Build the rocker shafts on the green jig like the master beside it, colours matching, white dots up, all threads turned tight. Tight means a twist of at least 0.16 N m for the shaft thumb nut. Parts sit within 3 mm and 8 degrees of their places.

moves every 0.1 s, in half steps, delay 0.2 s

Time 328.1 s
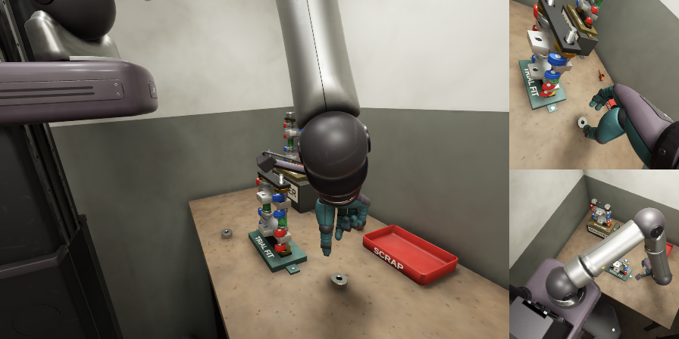C518 R534572342499600501545500590043t515518624i524576625m506576625r490540566l479539559e513440346

R507548495
hold
hold
hold
hold
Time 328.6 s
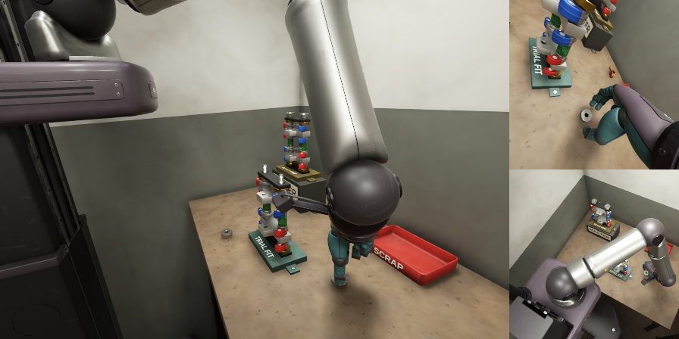C518 R536582340500600500536500593044t515518624i524576625m506576625r490540566l479539559e515450345

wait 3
R499510506
R502520513
R503534515500498498500
R504538513
R503536509
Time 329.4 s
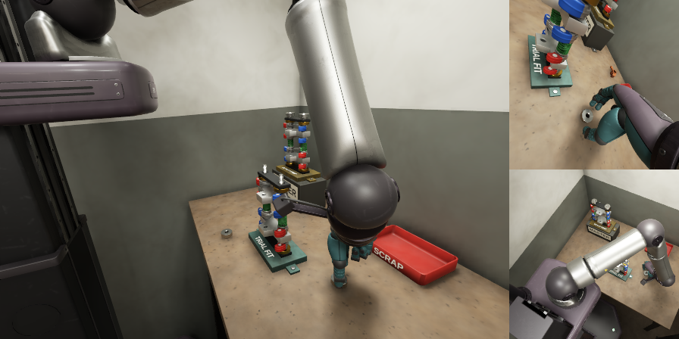C518 R536585342500600500536500593044t515518624i524576625m506576625r490540566l479539559e515453345

R499530504
R500518502
hold
hold
hold
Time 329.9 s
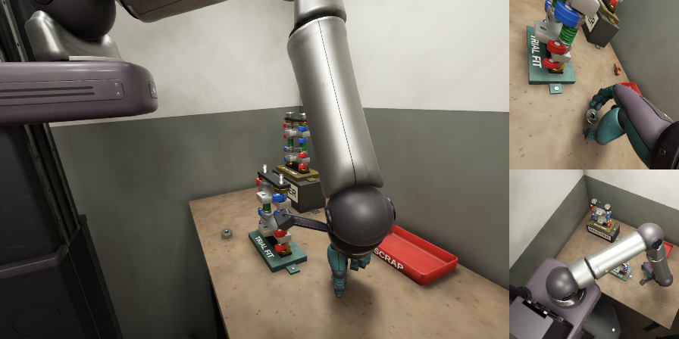C518 R537591343500600501535499594044t515518624i524576625m506576625r490540566l479539559e515458345

hold
Rt500512500i500488500m500489500
hold
Rt500508500i500492500m500492500
Rt500503499i500499499m500500499r500500499
Rt501507498i499498499m500498499r500500497l500501498
Rt501510497i499496498m500497498l501500497
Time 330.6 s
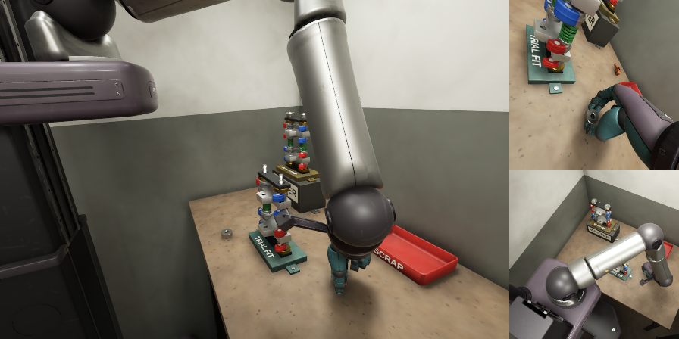C518 R537591343500600501535499594027t515526625i524567626m506567625r490540566l479539559e515458345

R498490500r500500497l501500497
R498474500t500509498i499494499m500495499r500500497l501500497
R497450504500494500500m500495499r500500497
R494424511500484500500r500500497l500500498
R490398521500472500500r500500497l500500498
